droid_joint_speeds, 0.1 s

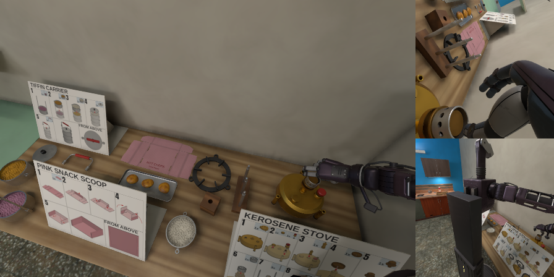R joints 72 81 -123 84 7 31 24, 403 -396 226, 43 -1 -90, 36 92 16, 47, tips 13 10 105, 20 70 105, 5 70 105, -8 33 55, -18 33 50. Torso joints 923. Base. Camera 126 -11 817, 62 -5 -78, -8 -100 0

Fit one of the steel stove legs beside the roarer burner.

[-0.08, -0.04, 0.06, 0.13, 0.39, -0.09, 0.34, 0.51, 0.001, 0.010, 0.000, 0.000, 0.000, 0.000, 0.000, 0.000, 0.000, 0.000, 0.000, 0.000, 0.000, 0.000, 0.000, 0.000, 0.000, 0.000, 0.00]
